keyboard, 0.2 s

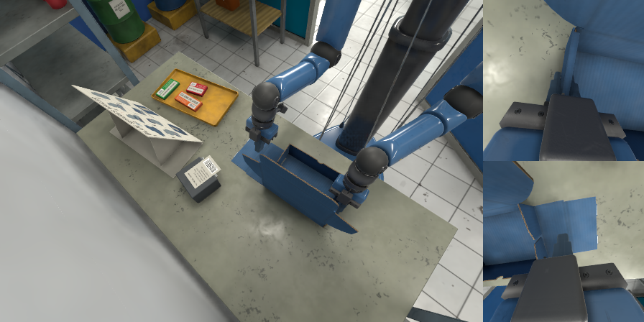R -28 718 389, -14 97 -18, -78 1 63, 0. L 210 792 180, -29 88 -37, -78 1 63, 13. Base. Camera 820, -11 90 43, 99 13 0

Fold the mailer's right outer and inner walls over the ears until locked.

R> a35 f20 w28 i4 l3 L> x6
